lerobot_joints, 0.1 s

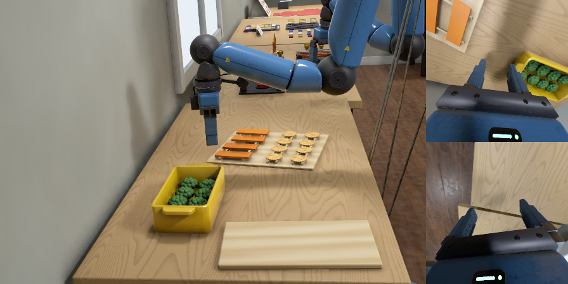R joints 27 -11 132 0 -114 19, 332 -345 160, 11 -6 -99, 72 70 4, 94. L joints 19 8 103 0 -111 7, 455 345 114, 0 0 -100, -43 90 0, 48. Torso joints 830. Base. Camera -137 1527 568, 42 -84 -33, -90 -42 -7
{"right_j1.pos": 27.1, "right_j2.pos": -11.5, "right_j3.pos": 132.2, "right_j4.pos": -0.2, "right_j5.pos": -113.8, "right_j6.pos": 18.8, "right_grip.pos": 100, "left_j1.pos": 18.9, "left_j2.pos": 7.8, "left_j3.pos": 102.9, "left_j4.pos": -0.3, "left_j5.pos": -110.6, "left_j6.pos": 6.5, "left_grip.pos": 51, "t1.pos": 830.3, "forward.pos": 0.0, "left.pos": 0.0, "turn_left.pos": 0.0}

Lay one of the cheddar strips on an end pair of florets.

{"right_j1.pos": 27.1, "right_j2.pos": -11.4, "right_j3.pos": 132.2, "right_j4.pos": -0.2, "right_j5.pos": -113.8, "right_j6.pos": 18.8, "right_grip.pos": 100, "left_j1.pos": 12.3, "left_j2.pos": 5.4, "left_j3.pos": 102.5, "left_j4.pos": 0.2, "left_j5.pos": -108.2, "left_j6.pos": 5.1, "left_grip.pos": 51, "t1.pos": 830.2, "forward.pos": -0.1, "left.pos": 0.0, "turn_left.pos": 0.0}
